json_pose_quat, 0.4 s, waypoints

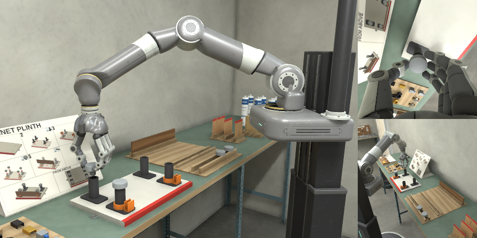R 753 66 148, 0 0 -100, -96 28 0, 44, tips 0 -33 176, 30 25 177, 0 34 179, -30 25 177. Base. Camera 512 1193 535, -5 -98 -20, -100 5 1
{"arm": {"position": [0.753, 0.066, 0.148], "rotation": [0.001, 0.599, -0.801, 0.002], "gripper": 0.044, "thumb": [0.000, -0.033, 0.176], "index": [0.030, 0.025, 0.177], "middle": [0.000, 0.034, 0.179], "ring": [-0.030, 0.025, 0.177]}, "base": [0.000, 0.000, 0.000]}

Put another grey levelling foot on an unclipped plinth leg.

{"arm": {"position": [0.753, 0.066, 0.143], "rotation": [0.003, 0.598, -0.801, -0.006], "gripper": 0.029, "thumb": [0.000, -0.026, 0.175], "middle": [0.000, 0.025, 0.177]}}
